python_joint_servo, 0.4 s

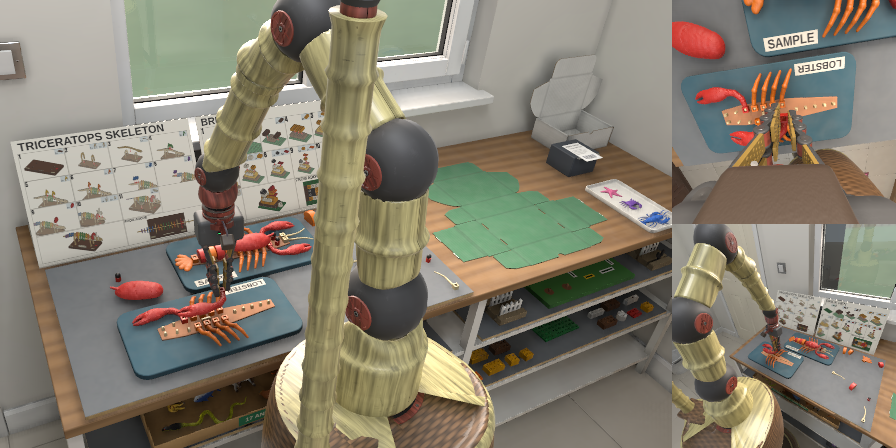R joints 1 5 38 108 -2 28 22, 474 -8 112, 0 -1 -100, -36 -93 1, 12. Torso joints 208. Base. Camera -407 604 1000, 56 -61 -56, -69 -72 9
arm.servo_j([0.010, 0.095, 0.667, 1.880, -0.028, 0.495, 0.379])
arm.gripper.move(0.012)
torso.move(0.208)
base.move(0.000, 0.000, 0.000)

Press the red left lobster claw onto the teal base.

arm.servo_j([-0.163, 0.103, 0.666, 1.871, 0.009, 0.499, 0.399])
arm.gripper.move(0.000)
